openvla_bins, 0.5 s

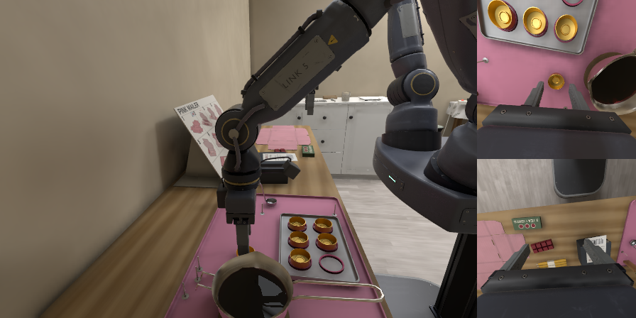R 265 -188 895, 5 94 34, -20 35 -92, 110. L 12 156 467, 5 94 34, -10 35 -93, 50. Base. Camera 361, -5 -94 -35

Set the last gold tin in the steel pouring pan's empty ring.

128 128 128 128 128 128 255 129 136 131 129 128 129 109 128 128 128
